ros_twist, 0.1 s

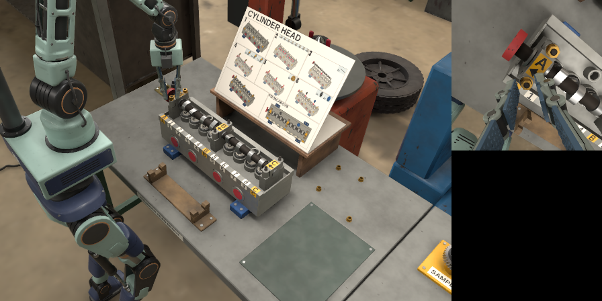R 383 16 218, 0 0 -100, 81 -59 0, 26. Base. Camera -246 -980 1120, 46 53 -71, 75 -66 0

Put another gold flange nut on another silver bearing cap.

twist: {linear: {x: 0.002, y: 0.001, z: 0.082}, angular: {x: 0.00, y: 0.00, z: 0.00}}
gripper: {position: 0.026}
cmd_vel: {linear: {x: 0.000, y: 0.000}, angular: {z: 0.00}}
